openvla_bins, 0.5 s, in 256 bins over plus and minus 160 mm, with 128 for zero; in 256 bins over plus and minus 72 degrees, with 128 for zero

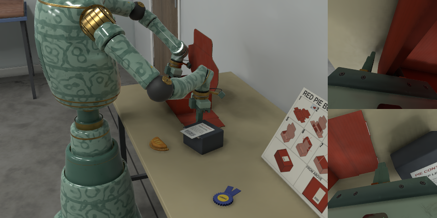R 145 61 1768, -4 91 41, 27 41 -87, 0. L 27 -103 2171, -24 91 33, 30 39 -87, 40. Base. Camera 1638, -2 -90 -43

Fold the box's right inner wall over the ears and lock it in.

129 152 137 128 128 128 0 128 128 128 128 128 128 92 128 128 128
